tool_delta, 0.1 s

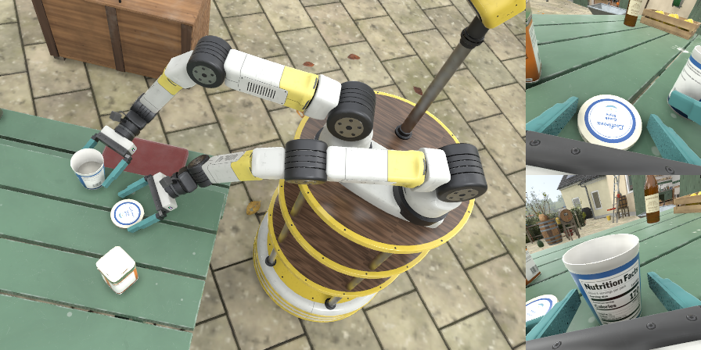R -333 1204 686, -52 27 -81, -84 0 54, 106. L -212 1228 579, -82 48 -33, -37 0 93, 110. Camera 1244, 13 85 51, 99 -16 0

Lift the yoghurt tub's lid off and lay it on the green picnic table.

R500500500500500500504 L499498501500500500501
